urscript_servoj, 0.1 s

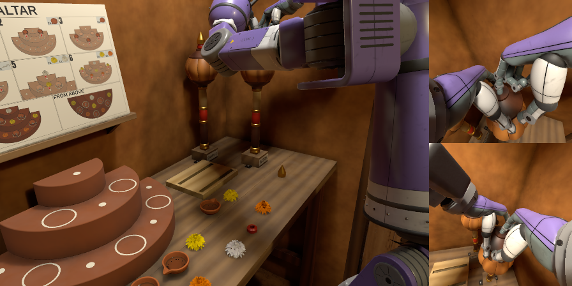R joints 97 19 -48 90 53 -86 60, 586 14 497, 7 40 -91, 100 4 9, 28, tips 15 17 124, 15 77 125, 6 43 75, -10 40 66. L joints 94 17 -40 73 62 -83 30, 619 19 468, -9 -38 -92, -95 30 -4, 96, tips 15 13 123, 24 -103 125, 6 -107 125, -10 -40 66. Torso joints 494. Base. Camera -428 598 562, 87 -34 -37, -37 -93 -2
servoj([1.6915, 0.3401, -0.8458, 1.5759, 0.9199, -1.5016, 1.0457]) # right
rq_move(181) # right
set_thumb([0.015, 0.017, 0.124]) # right
set_index([0.015, 0.077, 0.125]) # right
set_middle([0.006, 0.043, 0.075]) # right
set_ring([-0.010, 0.040, 0.066]) # right
servoj([1.6394, 0.3049, -0.7004, 1.2753, 1.0854, -1.4450, 0.5168]) # left
rq_move(0) # left
set_thumb([0.015, 0.013, 0.123]) # left
set_index([0.024, -0.103, 0.125]) # left
set_middle([0.006, -0.107, 0.125]) # left
set_ring([-0.010, -0.040, 0.066]) # left
set_torso([0.494])
set_base([0.000, 0.000, 0.0000])

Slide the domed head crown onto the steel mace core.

set_index([0.016, 0.076, 0.126]) # right
set_ring([-0.010, 0.040, 0.067]) # right
rq_move(24) # left
set_thumb([0.015, 0.003, 0.124]) # left
set_index([0.024, -0.099, 0.125]) # left
set_middle([0.006, -0.101, 0.125]) # left
set_base([0.000, 0.000, -0.0002])
